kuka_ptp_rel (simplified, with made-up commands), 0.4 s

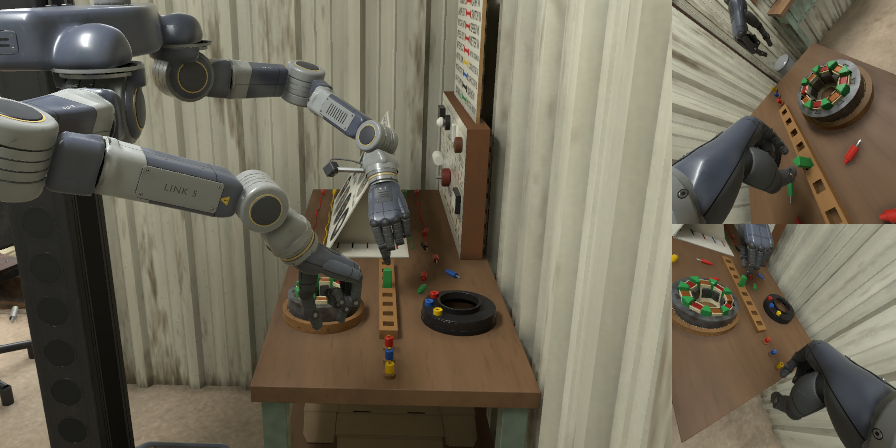R joints 84 90 -112 112 88 -32 -10, 416 -276 119, 0 0 -100, 82 58 0, 13, tips 15 27 124, 15 67 126, 6 43 74, -10 40 66, -21 39 60. L joints 37 80 -106 83 108 -42 -59, 505 60 86, 17 0 -98, 0 100 0, 10, tips 15 -29 124, 15 -65 125, 6 -44 74, -10 -40 66, -22 -39 60. Torso joints 560. Base. Camera 489 -1177 583, -6 94 -33, 100 6 -1

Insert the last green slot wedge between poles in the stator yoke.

R: GRIP(12.6)
L: PTP_REL {A1 -0.32, A2 -1.06, A3 -0.52, A4 -0.84, A5 -0.70, A6 0.73, A7 0.05}
L: GRIP(10.2)
